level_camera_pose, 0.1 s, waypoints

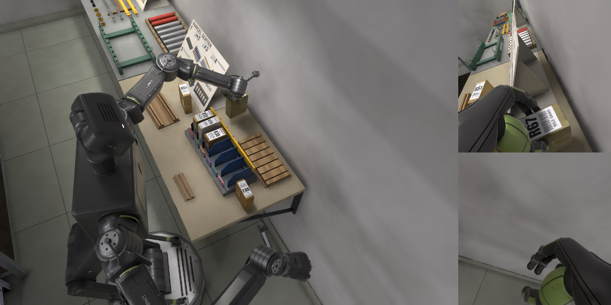R 208 1063 338, 1 100 1, 98 -2 21, 26, tips 15 26 125, 24 67 125, 6 67 125, -10 40 66, -22 39 59. L 53 1157 1178, 25 95 18, 57 1 -82, 41, tips 15 -18 124, 24 -74 125, 6 -74 125, -10 -40 60, -21 -39 54. Base. Camera 1326, 1 81 59, 100 -1 0
R552766334501600501598498521026t500500500i500500500m500500500r500500500l500500500 L513789544525595518557501418041t500500500i500500500m500500500r500500500l500500500 B500500500

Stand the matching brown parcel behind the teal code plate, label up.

R552766335502600501598498520026i500501500l501500499 L515780538530595507521500402027t501486497i499507499m500507498r500499498l500500499
